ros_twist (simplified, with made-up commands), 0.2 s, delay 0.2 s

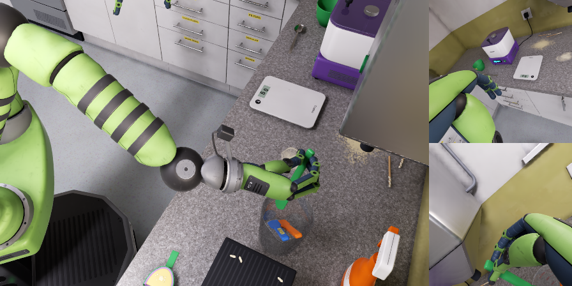R 763 -404 298, 88 36 -31, 37 -93 -1, 13, tips 15 23 147, 23 51 143, 6 51 144. L 552 158 335, 0 0 -100, -100 0 0, 118, tips 15 27 141, 23 -110 144, 6 -110 144. Camera 468 -714 870, 19 57 -80, 95 -31 1

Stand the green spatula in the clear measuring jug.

right_twist: {linear: {x: -0.004, y: -0.002, z: -0.176}, angular: {x: 0.00, y: 0.00, z: 0.00}}
right_gripper: {position: 0.000}
right_thumb: {thumb_x: 0.000, thumb_y: 0.000, thumb_z: 0.000}
right_index: {index_x: 0.000, index_y: 0.000, index_z: 0.000}
right_middle: {middle_x: 0.000, middle_y: 0.000, middle_z: 0.000}
left_twist: {linear: {x: 0.000, y: 0.000, z: 0.000}, angular: {x: 0.00, y: 0.00, z: 0.00}}
left_gripper: {position: 0.118}
left_thumb: {thumb_x: 0.000, thumb_y: 0.000, thumb_z: 0.000}
left_index: {index_x: 0.000, index_y: 0.000, index_z: 0.000}
left_middle: {middle_x: 0.000, middle_y: 0.000, middle_z: 0.000}
